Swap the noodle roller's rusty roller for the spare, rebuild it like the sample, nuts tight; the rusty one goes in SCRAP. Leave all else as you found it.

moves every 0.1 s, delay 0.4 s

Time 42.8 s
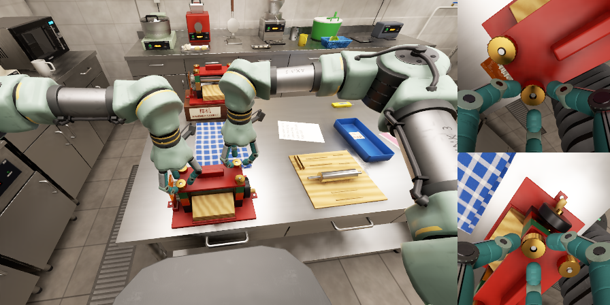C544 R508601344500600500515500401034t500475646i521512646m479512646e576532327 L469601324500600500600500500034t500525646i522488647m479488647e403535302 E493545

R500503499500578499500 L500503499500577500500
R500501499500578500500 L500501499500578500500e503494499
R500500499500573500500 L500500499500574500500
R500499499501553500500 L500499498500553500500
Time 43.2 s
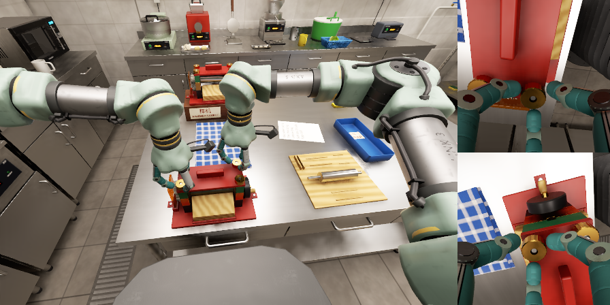C544 R508602344499600500433500426034t500475646i521512646m479512646e577537328 L469602324500600500563500422034t500525646i522488647m479488647e404531302 E493545

L500498499500529500500
hold
R500499498500502500500
hold
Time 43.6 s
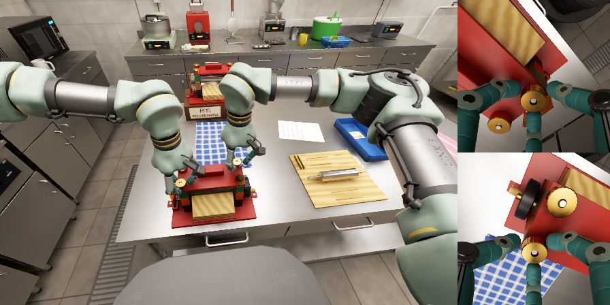C544 R509602344500600500400500504034t500475646i521512646m479512646e577542329 L469603324500600500481500402034t500525646i522488647m479488647e405527301 E493545

hold
R500499499500499500500t500504500i496498500m503498500 L501499498500499500500t500495500i495503500m505502500
R500499499500498500500 L501499498500498500500
R500498499500497500500t500504500m503498500 L500499498500497500500i495503500m505503500
Rt500504500i496498500m504498500 Lt500499500i497501499m503502499
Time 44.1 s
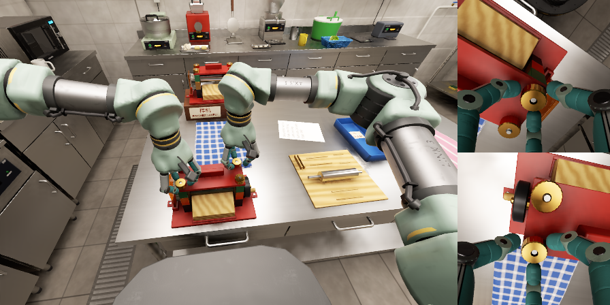C544 R508602344500600500402500520034t500475646i521512646m479512646e577543329 L469602324500600500466500406034t500525646i522488647m479488647e405526301 E493545

R501498499500497500500t500502499i497498499m503499499 L500499499500497500500t500495498i493504496m508505496
R501499499500494500500t500506497i491495496m509495496 L500499499500494500500t500492496i488506493m512507493
R500499499500475500500t500511495i485491492m515492492 L500499499500475500500t500492496i488506494
R500499499500454500500t500511495i484490491m516491492 L500498498500454500500
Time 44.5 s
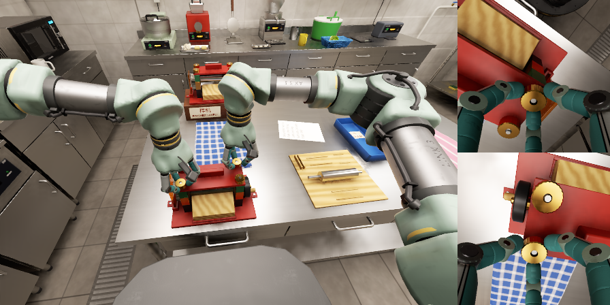C544 R508602344500600500402500518028t500479646i519511647m481511646e577543329 L469602324500600500468500405027t500521647i518490647m481489647e405526301 E493545

R500498498500436500500m515492492 L500498498501437500500m510507495
R500498498500430500500m515493492 L500498498501430500500
R501498498500428500500 L500498498500428500500i488504495m510508495
R501498498500428500500 L500498499500427500500t500492497i487505494
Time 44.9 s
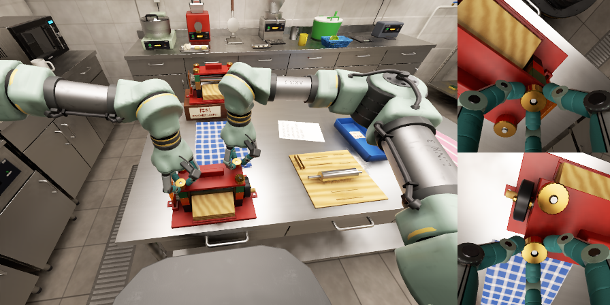C544 R508602344500600500400500503024t500481646i518511646m482509646e577543329 L469602324500600500482500402024t500520646i518491646m483489646e405527301 E493545

R501498498500427500500 L500498498500427500500t500491496i485505493m512509493
R501498498500427500500 L500498498500427501500t500490495i484506492m514510492
R501498499500427500500 L500498498500428500500t500489495i483507492
R501498499500427500500m516494493 L500498498500428500500m514510492
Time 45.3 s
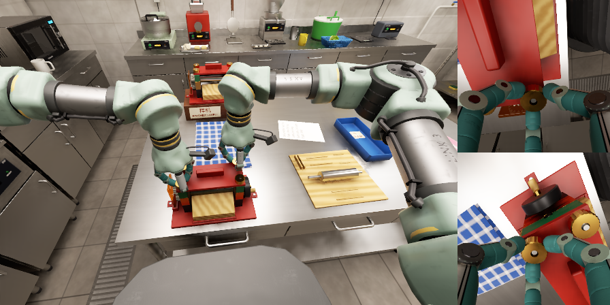C544 R508602344500600500427500431024t500481645i517511646m482509646e577538328 L469602324500600500557500418024t500520646i518491646m483489646e404530301 E493545

R501498499500428500500 L500498498500428500500
R501498499500428500500 L500498498500427500500
R502498499500428500500 L500498498500427500500i483505491e500518503
R502498499500427500500i486489492m517495492 L501498498500427500500
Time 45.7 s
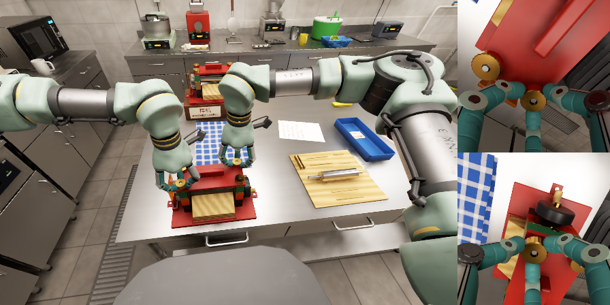C544 R508602344500600500502500400024t500481645i517511646m482509646e576534328 L469602324500600500599500487024t500520646i518491646m483490646e403534302 E493545

R502498499500427500500 L501498498500428500500
R501498499500427500500 L501498498500428500500
R501498499500427500500 L501498498500428500500
R501498500500427500500 L501498498499427500500
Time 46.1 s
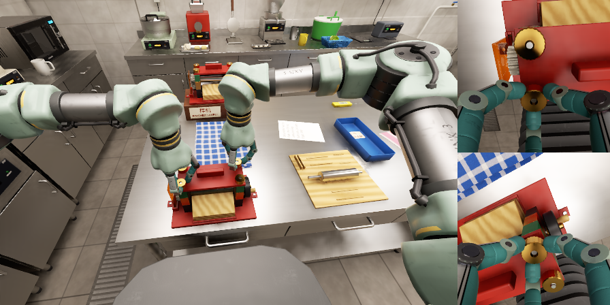C544 R508602344500600500575500434024t500481646i517510646m482509646e576531327 L469602324500600500577500564023t500520646i517492646m483490646e402539303 E493545

R501498500500428500500 L501498498499427500500
R501498500500428500500 L501498498500427500500
R501498500500428500500 L501498498500428501500e504522503
R501498500500427500500 L501498499500428501500i485505493m515510492
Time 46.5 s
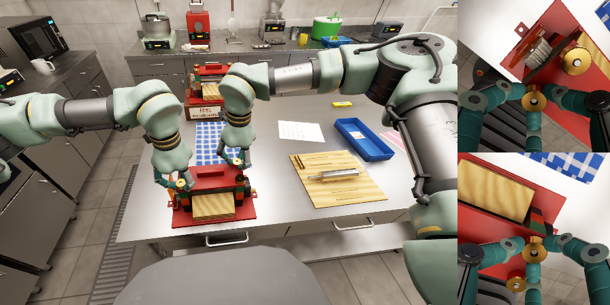C544 R508602344500600500599500512024t500481646i517510646m482509646e575528327 L469603324500600500505500600023t500520646i517491646m483490646e402545303 E493545

R501498500500427500500i484492491m514494493 L501498499500428500500
R500498499500427500500 L501498499500428500500
R500498499500427500500 L501498499500428500500
R500496499500431500500 L501497499500432500500
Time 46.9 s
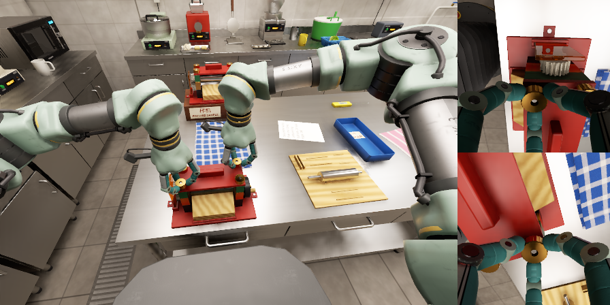C544 R508602344501600500559500581023t500481646i518509646m484510645e574525326 L469602324500600500429500571023t500520646i516491645m482491646e402551304 E493545

R501484500500452500500 L500486499500451500500i486507493m517509491
R504473500500478500500 L496474500500476500500
R511471503500507500500 L486471503500502500500
R521478506500527500500 L473477506500520500500t500493497i491504496m512506494
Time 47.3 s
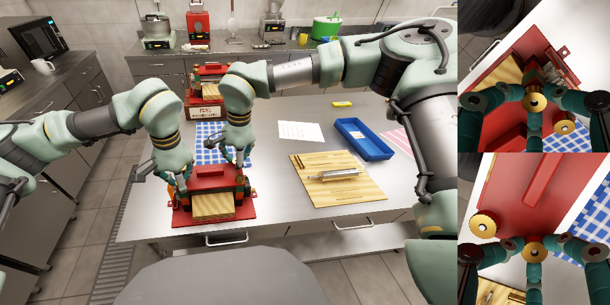C544 R508602344500600500470500595024t500481646i518509646m484510645e573523325 L469602324500600500401500486023t500520646i516490645m481491646e404559305 E493545

R532489511500545500500 L455488511500537500500t500491496i489505495m514507493
R540495515500557500500i483492491 L441495516500550500500t500490495i487506494m515508492
R546498517500565500500 L434501519500558500500t500489495i485507493m517509491
R548499517500569500500 L435506518500561500500
